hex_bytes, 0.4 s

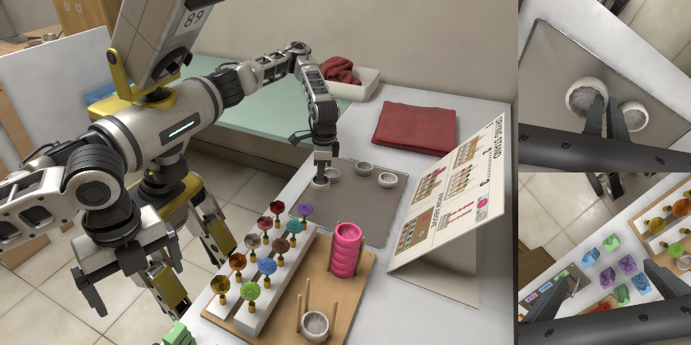R -199 442 314, 0 100 0, 80 0 60, 110. L 159 627 813, 0 100 0, 14 0 99, 8. Base. Camera 1489, -2 60 80, 100 4 0

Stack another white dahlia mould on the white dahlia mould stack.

8008008008008008000007FE4B24B47F78168E3F49800800800
